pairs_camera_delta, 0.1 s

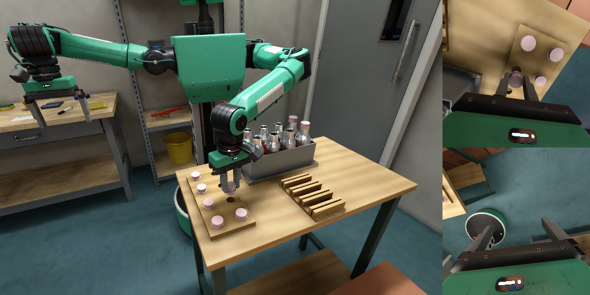R -461 -80 621, 4 88 48, -96 17 -23, 110. L 28 113 618, 4 88 47, -86 27 -43, 30. Base. Camera 466, -4 -88 -48

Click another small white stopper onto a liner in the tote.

R: position x=+0 y=+0 z=+0 rotation rx=+0.0 ry=+0.0 rz=+0.1 | L: position x=+2 y=-49 z=-20 rotation rx=+0.1 ry=+0.0 rz=+0.0 grip=-10 | base forward=+0 left=+0 turn_left=+0.0
